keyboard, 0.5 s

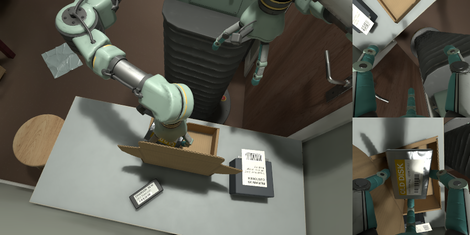R 4 623 194, 0 100 0, 83 0 56, 88, tips 0 -57 147, 44 24 147, -42 23 146. L 202 432 365, 0 100 0, -94 0 33, 142, tips 0 82 147, 71 -41 147, -71 -41 147. Base. Camera 1534, 4 92 38, 100 -4 0

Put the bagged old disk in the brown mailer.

R> d39 f4 s9 q13 x15 index 0 -1 1 middle -1 0 0 L> d1
